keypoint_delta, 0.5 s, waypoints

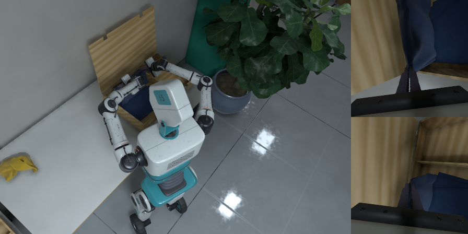R -38 1506 1434, -51 73 45, 59 68 -44, 7. L -175 1505 1259, -49 75 44, 61 65 -44, 5. Base. Camera 2528, 11 82 57, 99 -13 0

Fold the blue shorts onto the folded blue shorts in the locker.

R530521480510512494506504497 L532523479503502496508509493 B500500500
